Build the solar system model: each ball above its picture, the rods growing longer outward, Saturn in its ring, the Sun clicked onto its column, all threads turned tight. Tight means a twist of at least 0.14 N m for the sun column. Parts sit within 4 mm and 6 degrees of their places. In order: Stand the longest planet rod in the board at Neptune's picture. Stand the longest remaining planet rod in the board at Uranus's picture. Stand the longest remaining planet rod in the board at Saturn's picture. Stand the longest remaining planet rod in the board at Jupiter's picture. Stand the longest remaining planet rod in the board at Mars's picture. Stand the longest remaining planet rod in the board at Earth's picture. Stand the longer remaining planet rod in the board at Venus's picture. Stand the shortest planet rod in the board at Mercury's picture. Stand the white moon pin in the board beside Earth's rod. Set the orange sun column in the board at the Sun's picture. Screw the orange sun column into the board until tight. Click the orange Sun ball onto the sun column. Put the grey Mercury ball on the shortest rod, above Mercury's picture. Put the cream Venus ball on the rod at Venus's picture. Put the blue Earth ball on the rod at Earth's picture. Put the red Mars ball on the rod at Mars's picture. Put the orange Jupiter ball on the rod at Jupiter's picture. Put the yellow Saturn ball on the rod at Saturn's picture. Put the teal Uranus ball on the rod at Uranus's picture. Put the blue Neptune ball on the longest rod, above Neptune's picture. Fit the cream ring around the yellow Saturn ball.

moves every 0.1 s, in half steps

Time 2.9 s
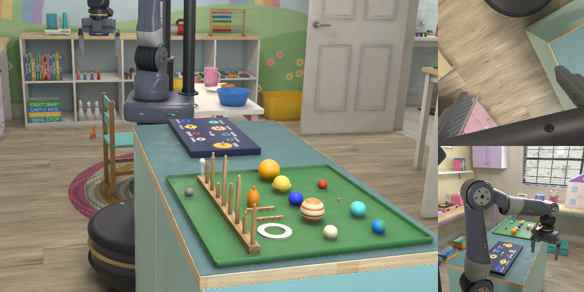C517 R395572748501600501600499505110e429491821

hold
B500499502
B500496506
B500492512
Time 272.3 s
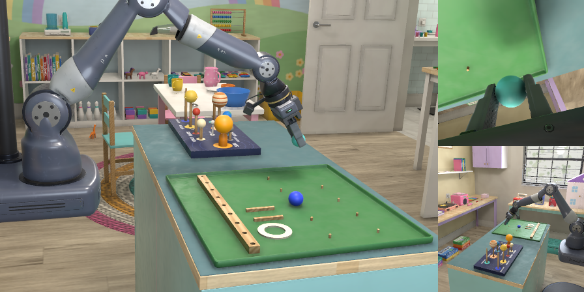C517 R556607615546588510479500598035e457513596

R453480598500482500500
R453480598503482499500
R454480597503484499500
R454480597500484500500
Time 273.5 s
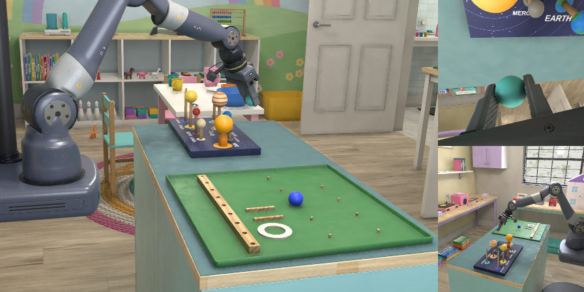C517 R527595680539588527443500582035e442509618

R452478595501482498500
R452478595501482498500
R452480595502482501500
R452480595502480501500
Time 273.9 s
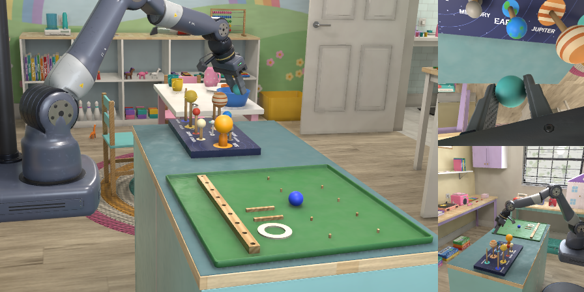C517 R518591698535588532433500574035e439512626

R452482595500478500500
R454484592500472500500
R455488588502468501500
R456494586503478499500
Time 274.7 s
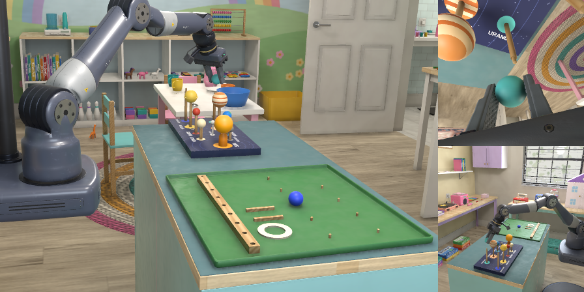C517 R500590738525588540416500554035e438528646

R491530513
R497516501
hold
hold
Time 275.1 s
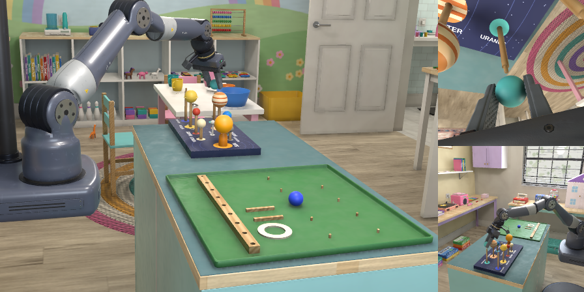C517 R499596741525588540416500554035e438530648

hold
R499498497
R501498496
hold
R499498494
hold
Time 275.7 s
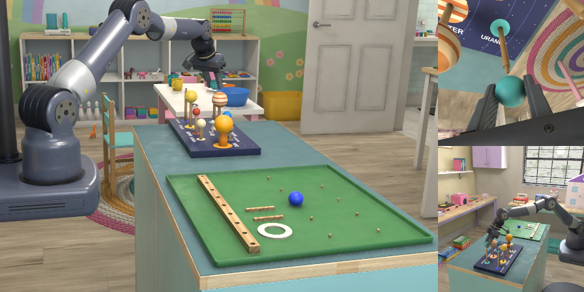C517 R499596741525588540416500554035e438529647

hold
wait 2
R501502498
R501506498
R498506499
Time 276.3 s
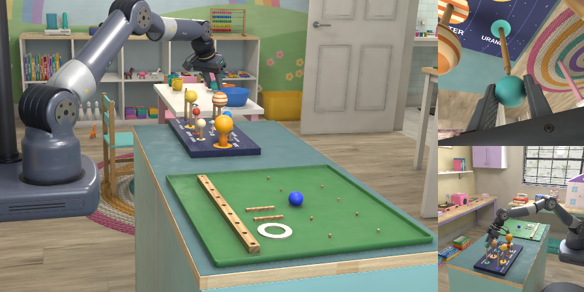C517 R499597741525588540416500554035e439530648

R497506498
R498508499
R499508497
R499508497
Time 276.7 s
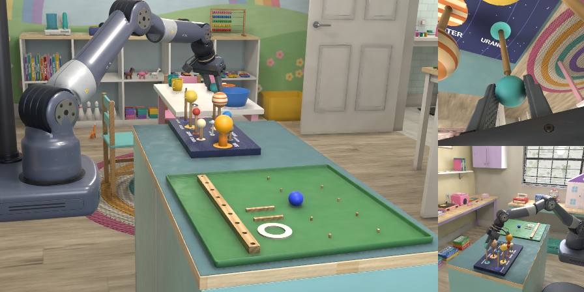C517 R499599741525588540416500554035e439530648

R499508497
R498508499
R498506499
hold
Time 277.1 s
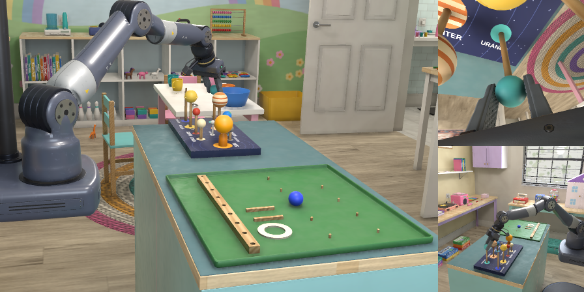C517 R499601741525588540416500554035e439531648

hold
hold
hold
hold
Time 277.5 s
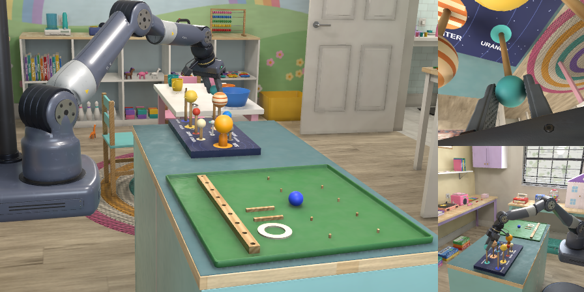C517 R499601741525588540416500554035e439531648

hold
R498498496501500498516
hold
hold
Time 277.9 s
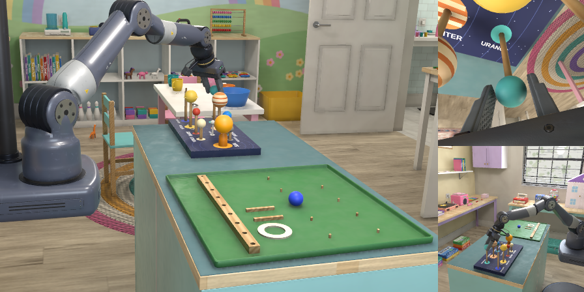C517 R499601741526588540416500554048e439530648

hold
R499492497
R499484497
R499470497
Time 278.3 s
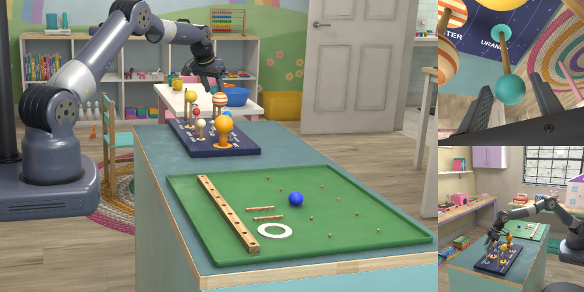C517 R499600741526588540416500554051e439530648

R498460499
R502452487
R508452465
R519462438500502500500
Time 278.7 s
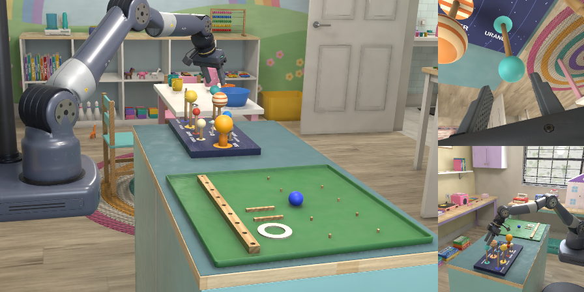C517 R500591738526588540416500554051e438526644

R525480414499504502500
R530496403498514503500
R531504401496526502500
R529510404496530502500
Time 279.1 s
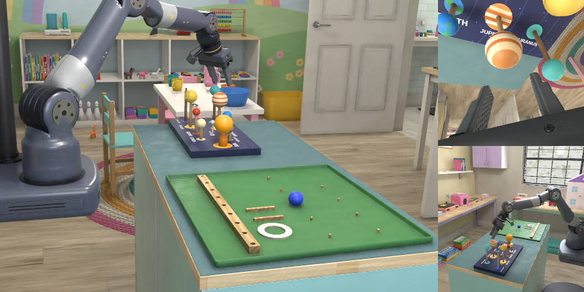C517 R506589718529589536422500563051e437516633

R530514395496526502500
R533516388496522502500
R534516389498522503500
R532518392498522503500
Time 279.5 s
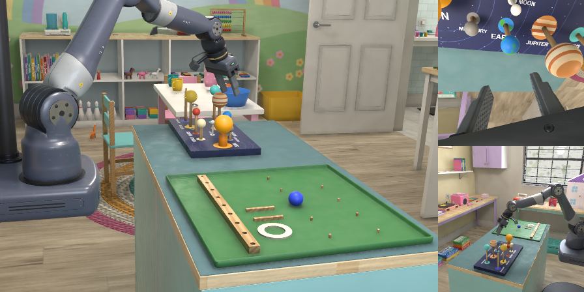C517 R512592698533590530433500575051e437509623

R533518390496520502500
R533518390496520502500
R531518389498520503500
R533518388498520503500
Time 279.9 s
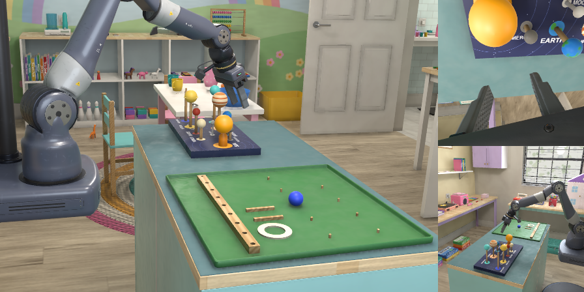C517 R519597671535591522448499585051e438505614

R533516390498520503500
R533518390498520503500
R530518391498520503500
R531518389498520503500
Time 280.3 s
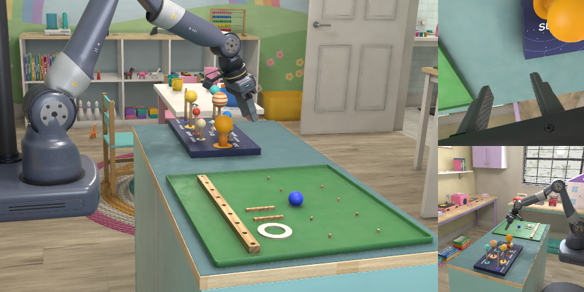C517 R526601648535592516461499592051e440504606

R531516389498520503500
R531518389498520503500
R530518391498520503500
R531518389498520503500
